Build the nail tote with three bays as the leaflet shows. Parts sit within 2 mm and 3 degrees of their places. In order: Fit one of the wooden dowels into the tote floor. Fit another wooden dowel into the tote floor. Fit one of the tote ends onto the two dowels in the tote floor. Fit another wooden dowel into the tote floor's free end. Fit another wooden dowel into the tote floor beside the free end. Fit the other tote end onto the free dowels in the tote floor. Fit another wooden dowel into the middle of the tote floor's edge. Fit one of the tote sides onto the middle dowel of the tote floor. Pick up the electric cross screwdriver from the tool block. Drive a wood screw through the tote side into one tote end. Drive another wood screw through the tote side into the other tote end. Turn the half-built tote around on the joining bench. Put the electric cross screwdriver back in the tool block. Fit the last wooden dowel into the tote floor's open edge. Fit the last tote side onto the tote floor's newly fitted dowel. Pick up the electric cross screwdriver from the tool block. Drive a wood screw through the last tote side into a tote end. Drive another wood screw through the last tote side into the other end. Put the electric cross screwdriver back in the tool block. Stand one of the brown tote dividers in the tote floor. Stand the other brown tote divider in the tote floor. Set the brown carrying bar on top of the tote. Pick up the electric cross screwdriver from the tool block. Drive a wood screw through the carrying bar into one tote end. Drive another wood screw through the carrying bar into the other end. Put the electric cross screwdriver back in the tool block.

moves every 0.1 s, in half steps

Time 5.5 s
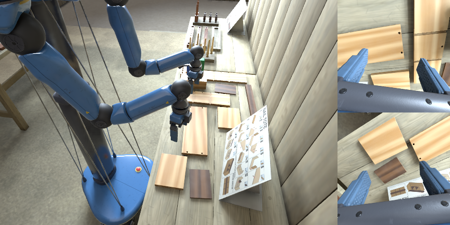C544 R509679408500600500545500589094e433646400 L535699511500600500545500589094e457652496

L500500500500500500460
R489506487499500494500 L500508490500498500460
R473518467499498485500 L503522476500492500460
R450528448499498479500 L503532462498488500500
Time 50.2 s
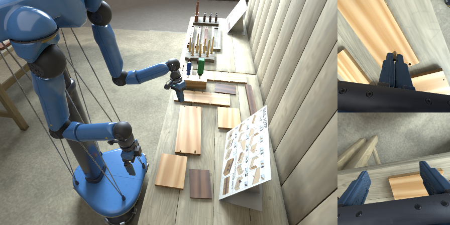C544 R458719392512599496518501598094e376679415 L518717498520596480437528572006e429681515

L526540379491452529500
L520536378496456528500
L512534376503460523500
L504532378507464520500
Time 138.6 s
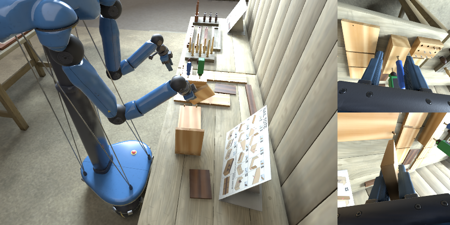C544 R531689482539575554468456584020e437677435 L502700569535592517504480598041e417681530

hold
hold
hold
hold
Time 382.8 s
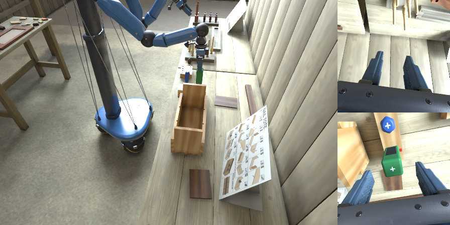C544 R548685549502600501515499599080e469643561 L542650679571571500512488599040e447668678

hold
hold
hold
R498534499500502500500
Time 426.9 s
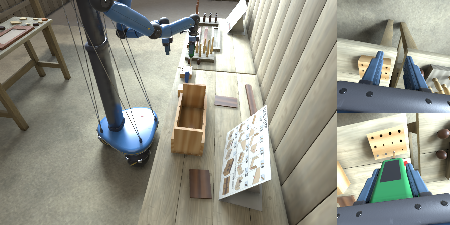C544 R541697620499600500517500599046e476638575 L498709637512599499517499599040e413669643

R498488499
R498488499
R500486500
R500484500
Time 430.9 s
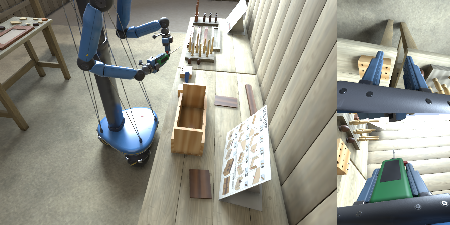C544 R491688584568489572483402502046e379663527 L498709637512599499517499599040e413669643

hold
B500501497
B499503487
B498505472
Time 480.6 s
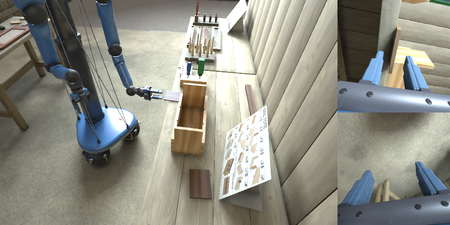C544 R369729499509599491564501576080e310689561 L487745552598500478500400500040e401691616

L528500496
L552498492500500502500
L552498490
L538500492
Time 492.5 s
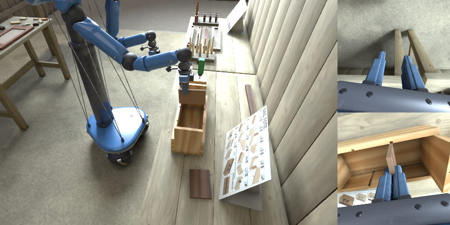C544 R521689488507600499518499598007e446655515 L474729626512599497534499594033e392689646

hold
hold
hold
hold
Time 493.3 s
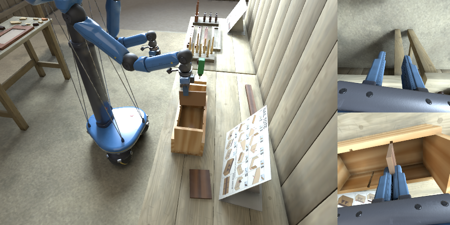C544 R522692488507600499518500598007e446655515 L475729626512599497534499594033e392689646

R499516502
hold
hold
hold
R500504500497500501500
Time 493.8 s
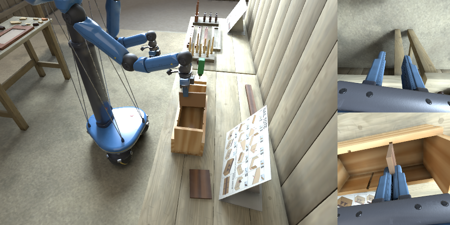C544 R522694488507600499518500598007e445656515 L475729626512599497534499594033e392689646

R500510500
R500510500
R500508500
R500508500
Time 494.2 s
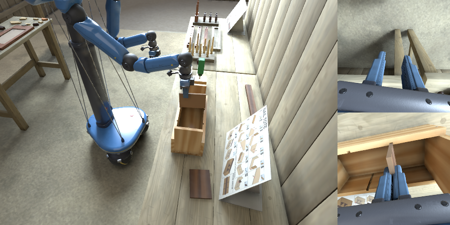C544 R522696488506600498518501598007e445656515 L475729626512599497534499594033e392689646

R500506500
hold
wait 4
R497498501
hold
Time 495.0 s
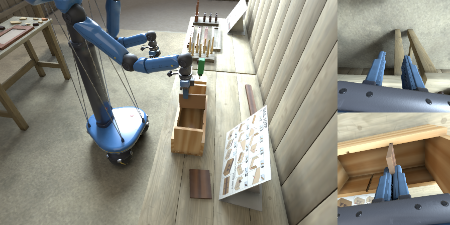C544 R522697488507600498518501598007e445656515 L475729626512599497534499594033e392689646

hold
R500498500
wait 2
R498500499501502503500
R498500499502502505500
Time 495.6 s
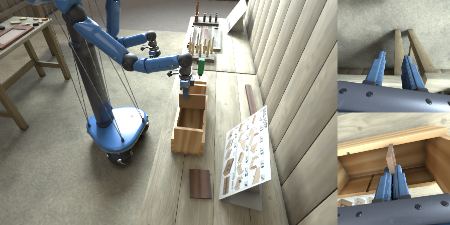C544 R522697488506600499518500598007e445656515 L475729626512599497534499594033e392689646

R499500497502500507500
R500500500501500509500
R500500500499500508500
R500500500500498506500
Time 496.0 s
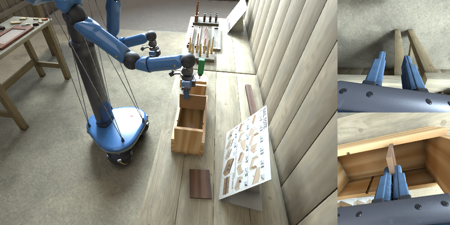C544 R523697488501600499518501598007e448653515 L475729626512599497534499594033e392689646

hold
hold
R497500501499498502500
hold
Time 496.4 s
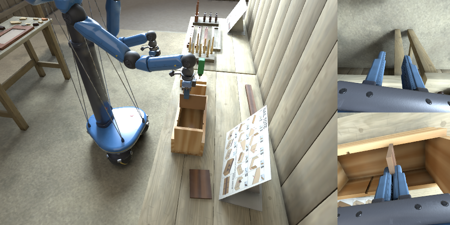C544 R523697488501600499517501599007e448652514 L475729626512599497534499594033e392689646

R497500501499498502500
hold
hold
R496512499
R496528499
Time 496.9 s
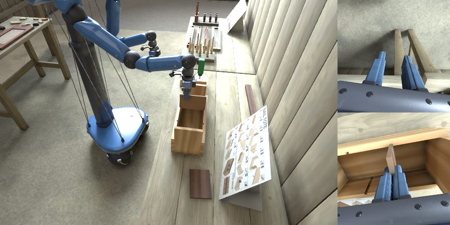C544 R523699488501600499517501599007e448652514 L475729626512599497534499594033e392689646

R498542499501500503500
R498550499
R496554499
R496554499
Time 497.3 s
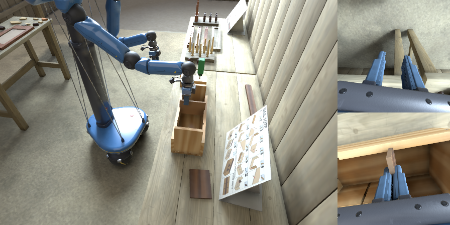C544 R523710487500600500517500599007e448653515 L475729626512599497534499594033e392689646

R496554499
R496552499
R496546499
R496536499498500499500
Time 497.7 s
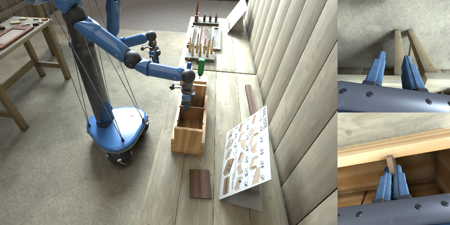C544 R523721487500600500517500599007e448652514 L475729626512599497534499594033e392689646

R496520499
R496508499
hold
hold
R496500499500500500523
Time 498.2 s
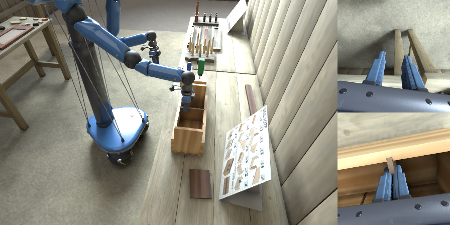C544 R523722487500600500517500599007e448651514 L475729626512599497534499594033e392689646

R496498499
R496496499
hold
hold
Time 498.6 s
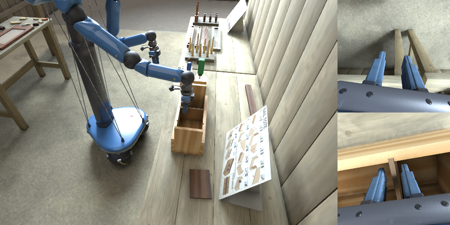C544 R522722487500600500517500598030e448652514 L475729626512599497534499594033e392689646

hold
hold
hold
hold
hold
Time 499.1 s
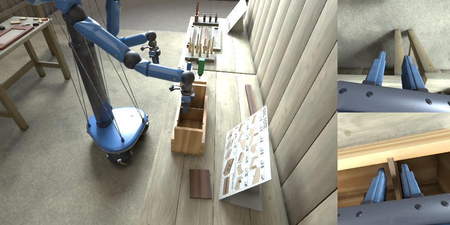C544 R523722487500600500517500599030e448652514 L475729626512599497534499594033e392689646

R500466500
R500436500
R497436501498504495500
R489452502495506490500
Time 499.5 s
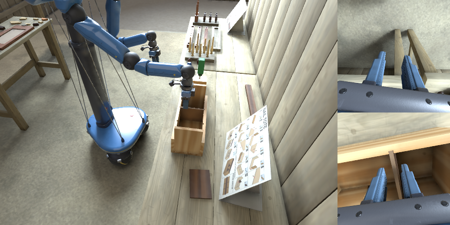C544 R523712487502600499518501598030e446655515 L475729626512599497534499594033e392689646

R470472506493506485500
R452484509490508481500
R430498513490508480500
R404512519492506482500
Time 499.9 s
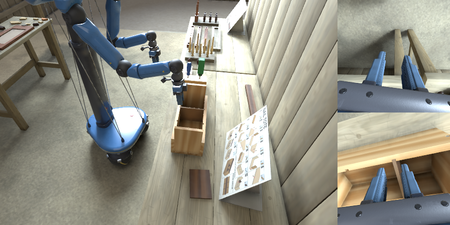C544 R513707489515598492524504597030e431671520 L475729626512599497534499594033e392689646

R388526522493504485500
R388532524495502490500
R387536526498502495500
R386538527499502497500
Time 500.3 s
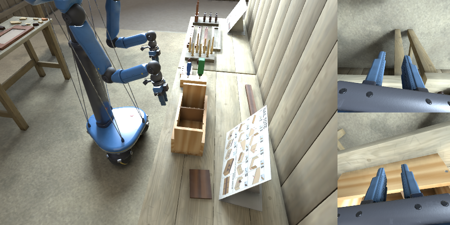C544 R489714494524596488527506596030e406686529 L475729626512599497534499594033e392689646

R386538527500502500500
R386536529503502503500
R384534533504504508500
R384532533504506508500
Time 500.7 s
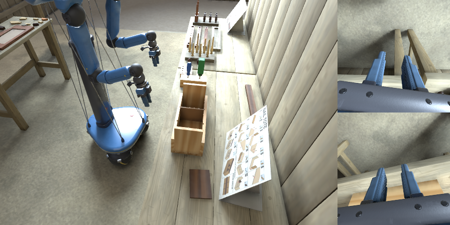C544 R463721501522597488528505596030e382692538 L475729626512599497534499594033e392689646

R385530536505506510500
R387526538509506512500
R398522536509508512500
R417516530507506511500
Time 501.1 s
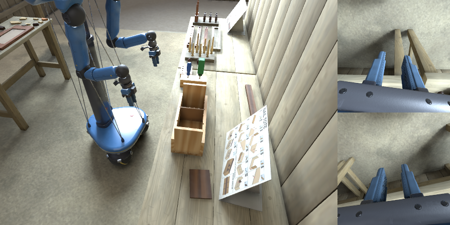C544 R439727509514599492533503594030e362690547 L475729626512599497534499594033e392689646

R446510519504504508500
R478504509
hold
hold
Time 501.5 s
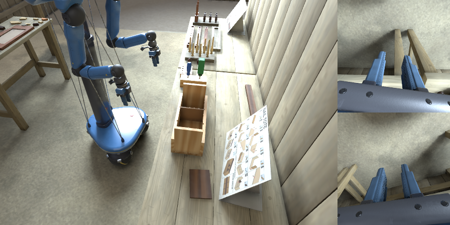C544 R432728512511599494535502594030e356689550 L475729626512599497534499594033e392689646

hold
hold
hold
B503497497
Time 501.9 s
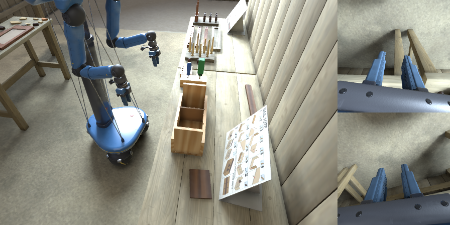C544 R432728511511599494535502594030e356689550 L475729626512599497534499594033e392689646

B507493491
R501502496502500501500 B512487484
B516481477
B520475471
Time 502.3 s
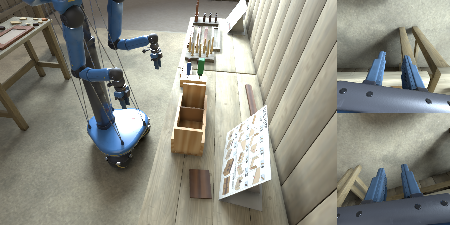C544 R430728501510599493540502592030e357689545 L479729613512599496539499592033e396689639

B524470466
B528466461
R500500500 B531462456
B534459451
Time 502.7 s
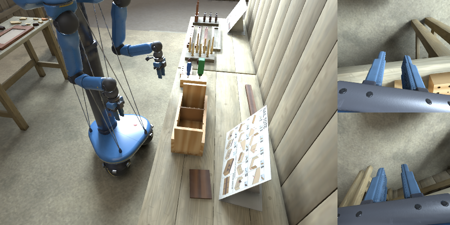C544 R424728476509599492551502586030e357689529 L487729581511599494550499586033e407689619

B536456447
B538453444
B539450442
B541448440
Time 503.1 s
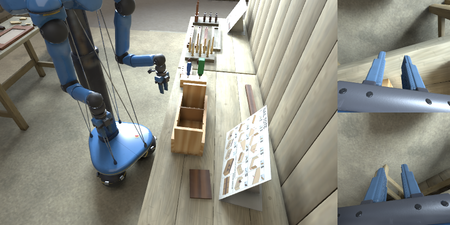C544 R410728443508599491565502576030e354689508 L490729536510599492565499576033e418689588

B541447439
B541447439
B541448439
B541449440
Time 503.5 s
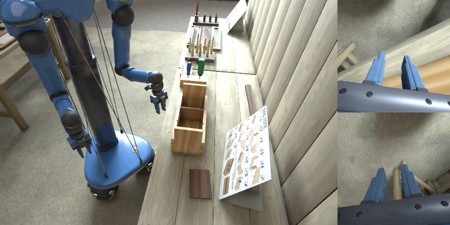C544 R389728411506599490578502562030e345689486 L485729487509599491578499563033e424689552

B540451442
B538453445
B536455447
B533458451
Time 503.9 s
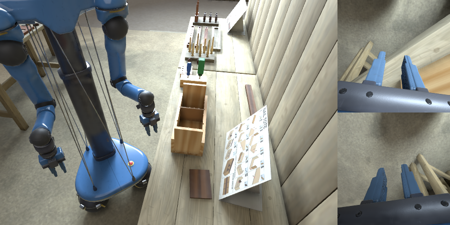C544 R365729386504599489588502548030e335689467 L472729445507599490587499549033e423689518

B530463456
B527467461
B524472466
B520477472
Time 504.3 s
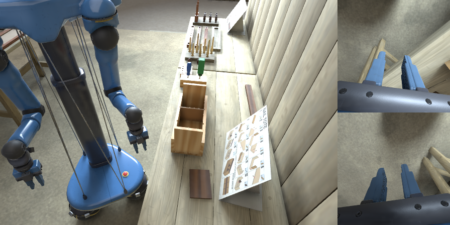C544 R346729372503599489593501538030e325689455 L460729418506599489592499539033e419689495

B516482478
B511487484
B507492491
hold
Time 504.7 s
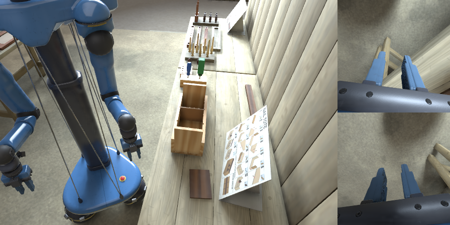C544 R339729367503599488594501534030e320689450 L454729408505599489594499535033e416689485

hold
hold
hold
hold
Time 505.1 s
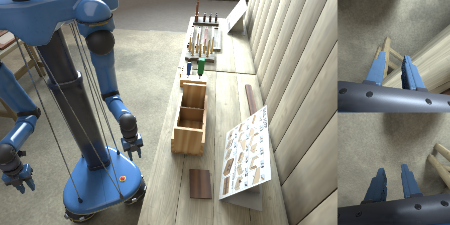C544 R340728368502599488594502534030e320689450 L455729409505599488594499535033e416689485

hold
L530500487501490497517
L563502477500478493500
L588504468502470492500
